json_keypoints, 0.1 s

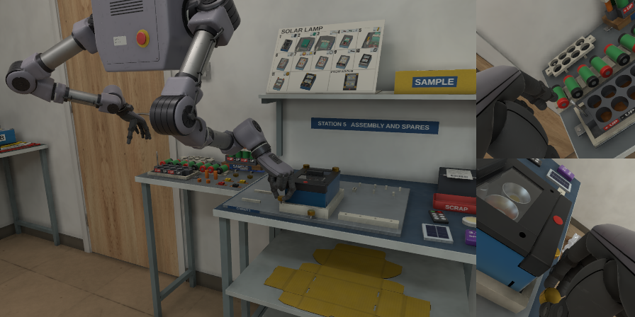R 115 -378 73, 0 0 -100, -6 -100 0, 14, tips 15 32 124, 22 61 126, 5 61 125, -12 42 56, -28 39 51. L 275 360 178, 0 0 -100, -100 0 0, 96, tips 15 12 123, 26 -105 124, 5 -106 125, -16 -106 122, -40 -102 103. Base. Camera -875 -781 451, 85 47 -23, 48 -88 -3
{"right": {"points": [115.6, -377.7, 193.4, 116.3, -360.5, 73.4, 114.2, -394.8, 73.4], "thumb": [14.8, 31.6, 124.1], "index": [21.7, 60.9, 125.7], "middle": [5.0, 61.0, 124.9], "ring": [-11.7, 42.3, 56.1], "little": [-27.6, 39.4, 50.9]}, "left": {"points": [274.6, 360.0, 298.2, 216.5, 360.0, 178.2, 332.5, 360.0, 178.2], "thumb": [15.0, 12.0, 123.1], "index": [25.9, -105.4, 124.4], "middle": [5.0, -106.2, 125.3], "ring": [-16.1, -106.4, 121.7], "little": [-39.7, -102.0, 103.2]}, "base": [0.0, 0.0, 0.000]}

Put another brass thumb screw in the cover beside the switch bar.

{"right": {"points": [115.8, -377.7, 193.3, 116.1, -367.5, 73.3, 114.8, -388.0, 73.3], "thumb": [15.9, 44.9, 120.0], "index": [20.7, 53.2, 122.7], "middle": [5.0, 55.4, 122.6], "ring": [-11.5, 41.9, 56.2], "little": [-27.3, 39.1, 51.6]}, "left": {"points": [274.6, 359.8, 298.2, 216.5, 359.7, 178.2, 332.5, 359.8, 178.2], "thumb": [15.0, 11.9, 123.1]}, "base": [-0.9, 0.4, 0.000]}
